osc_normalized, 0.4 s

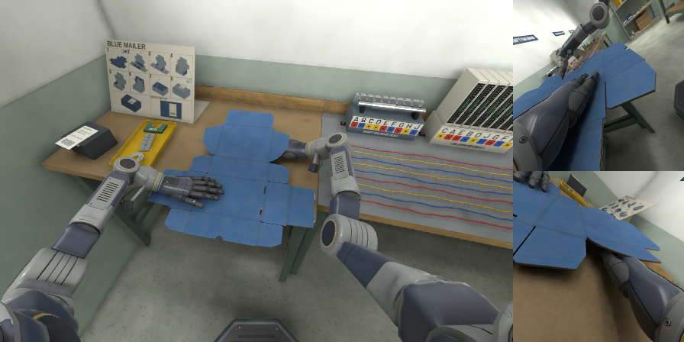R 679 -97 815, 17 29 -94, 48 81 34, 28, tips 55 104 75, 27 141 100, 4 153 102, -17 145 98, -39 121 88. L 502 202 798, -1 -39 -92, 5 92 -39, 32, tips 56 -104 74, 27 -146 94, 4 -157 98, -18 -148 93, -40 -124 83. Base. Head 0 48. Camera 112 0 1405, 67 0 -75, 0 -100 0

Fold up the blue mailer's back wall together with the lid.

[-0.075, 0.097, 0.240, -0.007, 0.011, 0.115, 0.40, 0.000, 0.000, 0.000, 0.000, 0.000, 0.000, 0.000, 0.000, 0.000, 0.000, 0.000, 0.000, 0.000, 0.000, 0.000, 0.000, 0.000, 0.000, 0.000, 0.000, 0.000, 0.67, 0.000, 0.000, 0.000, 0.000, 0.006, -0.001, 0.001, 0.018, 0.019, 0.001, 0.007, 0.012, 0.000, 0.000, 0.000, 0.000, 0.000, 0.000, 0.000, 0.000]
